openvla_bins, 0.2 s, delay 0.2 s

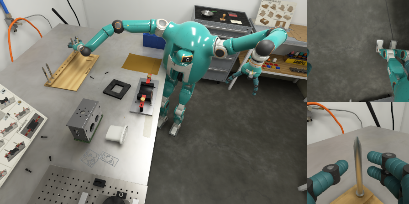R -649 -481 1399, -65 -48 59, 76 -45 47, 26, tips 0 -22 145, 12 21 147, -12 21 146. L 478 -85 941, -7 66 74, -86 -42 28, 126, tips 0 75 145, 12 -74 147, -12 -74 147. Base. Camera 1804, 8 -66 -75

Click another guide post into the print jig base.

123 125 133 128 128 128 52 128 128 128 128 128 128 128 128 128 128 128 128 128 128 128 255 128 128 128 128 128 128 128 128 128 128 128 128
